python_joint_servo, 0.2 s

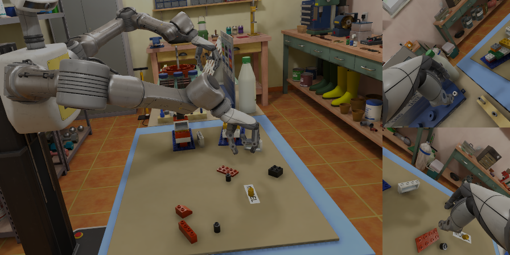R joints 80 68 -93 104 52 -51 77, 733 -306 82, 0 0 -100, 100 -8 0, 21, tips 14 24 134, 17 76 135, 7 47 80, -11 44 71. L joints 97 77 -92 115 74 -52 55, 684 272 228, 0 0 -100, -98 21 0, 44, tips 14 -21 134, 26 -81 135, 7 -81 135, -11 -44 71. Torso joints 676. Base. Camera 575 -1170 520, 0 93 -37, 99 -4 -9
right.servo_j([1.397, 1.185, -1.628, 1.813, 0.914, -0.893, 1.340])
right.gripper.move(0.021)
right.move_thumb(0.014, 0.024, 0.134)
right.move_index(0.017, 0.076, 0.135)
right.move_middle(0.007, 0.047, 0.080)
right.move_ring(-0.011, 0.044, 0.071)
left.servo_j([1.685, 1.345, -1.608, 1.999, 1.293, -0.916, 0.961])
left.gripper.move(0.044)
left.move_thumb(0.014, -0.021, 0.134)
left.move_index(0.026, -0.081, 0.135)
left.move_middle(0.007, -0.081, 0.135)
left.move_ring(-0.011, -0.044, 0.071)
torso.move(0.676)
base.move(0.000, 0.000, 0.000)

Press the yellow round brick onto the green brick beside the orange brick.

right.servo_j([1.360, 1.268, -1.625, 1.785, 0.959, -0.794, 1.207])
right.move_index(0.017, 0.075, 0.136)
right.move_ring(-0.011, 0.044, 0.072)
left.servo_j([1.686, 1.345, -1.608, 1.998, 1.293, -0.917, 0.961])
left.move_thumb(0.013, -0.020, 0.134)
